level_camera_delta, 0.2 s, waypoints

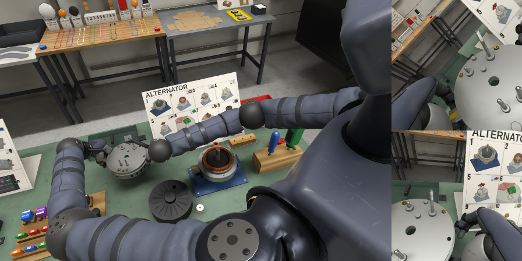R -216 697 535, -45 89 0, 14 7 99, 36, tips 12 22 124, 23 73 126, 7 72 125, -10 41 65, -21 40 58. L -384 700 533, -1 100 0, 0 0 -100, 21, tips 13 -28 124, 18 -64 125, 6 -64 125, -10 -43 56, -22 -42 51. Base. Camera 804, -3 71 70, 100 4 0

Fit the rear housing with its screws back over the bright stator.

R498496498500499501501t503499500i501498500m500500500r500500500l500500500 L504497501500500500485t511450470i502526488m499526486r500500500l501501501 B498500498
